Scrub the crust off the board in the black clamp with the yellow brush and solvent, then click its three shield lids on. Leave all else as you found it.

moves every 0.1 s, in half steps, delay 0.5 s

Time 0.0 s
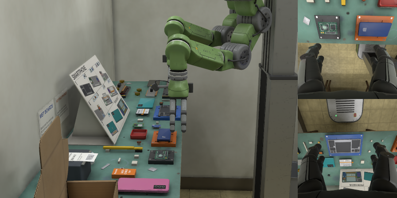C516 R529608680500600500490500401126t518426647i518574647m482574647r482426647e589561725 L525614579500600500510500599126t518574647i518426647m482426647r482574647e582567628

R502500501 L502498501
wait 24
B500499500
B501491500
B503478500
B504463500
B505452500
B506445500
B507442500
B507444500
B506451500
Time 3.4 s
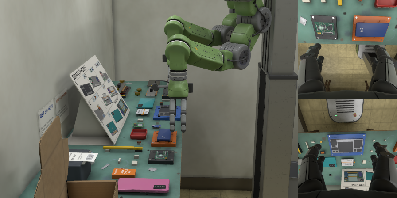C516 R529608686500600501490501401126t518426647i518574647m482574647r482426647e589561733 L525615586500600501510499599126t518574647i518426647m482426647r482574647e582567637

B504462500
B502475501
B501489501
hold
R501498492
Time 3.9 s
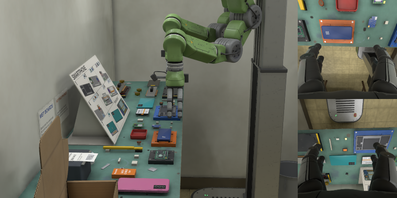C516 R528608719500600500490500401126t518426647i518574647m482574647r482426647e589561763 L524614618500600499510501599126t518574647i518426647m482426647r482574647e581568666

hold
hold
hold
R487502536500484500500t500502500i500498500m500498500r500502500 L472500519500524500500t500498500i500502500m500502500r500498500 B500500500
R472506564500468500500t500508500i500492500m500492500r500508500 L442506529500550500500t500492500i500508500m500508500r500492500
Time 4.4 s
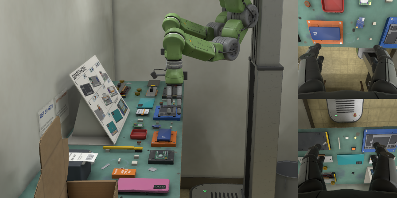C516 R529608724500600500490500400126t518426647i518574647m482574647r482426647e589561769 L525615623500600500510500599126t518574647i518426647m482426647r482574647e581568673

R461508581500458500500t500512500i500488500m500488500r500512500 L421510536499568502500t500488500i500512500m500512500r500488500
R455508590500452500500t500511500i500489500m500489500r500511500e499498506 L416514544499578502500t500489500i500511500m500511500r500489500e478506491
R453510595500450500500t500508500i500489500m500489500r500511500e492500503 L420512555502584501500t500492500i500511500m500511500r500489500
R454510598502450501500t500506500i500489500m500489500r500511500e487496501 L431508564502586501500t500494500i500511500m500511500r500489500
R455508600502448501500t500505500i500489500m500489500r500511500 L447506573501588503500t500495500i500511500m500511500r500489500
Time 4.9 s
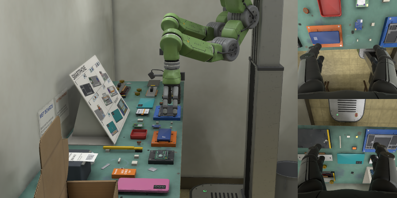C516 R526608729500600500498500400126t518427647i518572647m482572647r482428647e589560770 L520615626500600500522500598126t518573647i518427647m482427647r482573647e580568672

R455506600501448503500t500505500i500489500m500489500r500511500 L463504582501588503500t500495500i500511500m500511500r500489500
R454506598501450503500t500507499i500489496m500489496r500511496 L479504589501586503500t500493499i500511496m500511496r500489496
R455510596502450501500t500508499i500489492m500489492r500511492 L492504595502586501500t500492499i500511492m500511492r500489492
R455508596502448501500t500509500i500488487m500488487r500512487 L506502598500584500500t500491500i500512487m500512487r500488487
R454508598502448501500t500509496i500488487m500488487r500512487 L516500600500582500500t500491497i500512487m500512487r500488487
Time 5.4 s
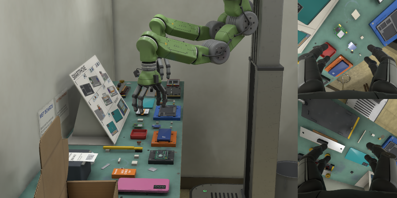C516 R514611753501600499542499409095t518443647i518554647m482554647r482446647e588559771 L499618639500600500583500556096t518557647i518446647m482446647r482554647e570569668

R453508600501450503500t500509493i500489491m500489491r500511491 L521502603502580501500t500491493i500511491m500511491r500489491
R454508598501450503500t500509490i500490496m500490496r500510496 L521502603503578499500t500491490i500511496m500511496r500489496
R455508596502450501500t500511488i500494499m500494499r500506499 L521502603503578499500t500489487i500506499m500506499r500494499
R453508595502448501500t500510491i500495500m500495500r500505500 L521500603502580501500t500490491i500505500m500505500r500495500
R452508597503448503500t500508495 L522500601502580501500t500492495i500503500m500503500r500497500
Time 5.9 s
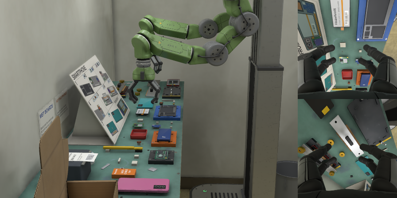C516 R499613782502600499582498443062t518456646i518533635m482533635r482467635e575556774 L496619667500600499596500471062t518544646i518466635m482466635r482534635e572572673

R452508597503450503500t500506498 L522500601503578499500t500494499
R453512593501450503500t500505500 L521500598501578498500t500494500
R456520588501448503500t500500499i500495498m500495498r500505498 L521502594501574498500t500500499i500502500m500502500r500499500
R466534568501450503500t500503500i500500499m500500499r500500499 L515500576503558499500t500497499i500501500m500501500
R478548545502454501500t500502500i500501500m500501500r500499500 L510500552503540499500i500499500m500499500
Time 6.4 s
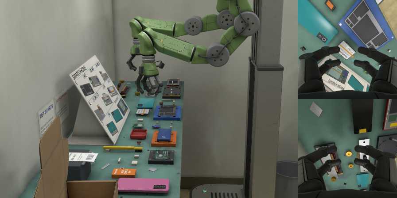C516 R486616808501600499599498487036t518472631i518523631m482523631r482477631e559552784 L501620695499600500550500413036t518529631i518477631m482477631r482523631e575574676

R487556525504458502500 L508500523502520501500t500497500i500499500m500499500
R493556510503462503500 L505498504502506501500
R497550503501468503500 L503498497
R500542500501476503500
R501526498501486503500
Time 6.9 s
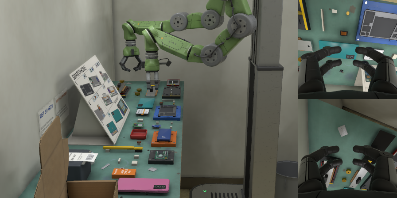C516 R476625828502600499595499532029t518477631i518521630m482521630r482479630e544549796 L505620718500600500493500400029t518523630i518479631m482479631r482522631e571574681

hold
Re498510499
hold
hold
hold
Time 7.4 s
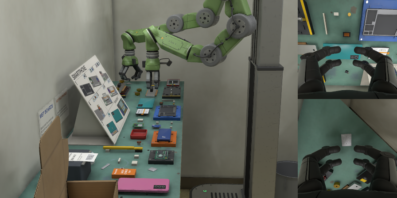C516 R475637830501600500584499555029t518477631i518522630m482522630r482478630e541551798 L505620719500600500490500401028t518522630i518478631m482478631r482522631e571574681

hold
hold
hold
R503496497 L502498496
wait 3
R497508507
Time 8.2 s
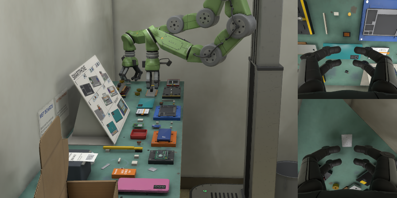C516 R475637830500600500583500556029t518477631i518522630m482522630r482478630e541552798 L505620719500600500490500400028t518522630i518478631m482478631r482522631e571574681

R492520514500502500500e481510514 Le497498501
R495522511
R501518503t500503500i500497500m500497500r500503500
R503512499t500505500i500495500m500495500r500505500
R502508496
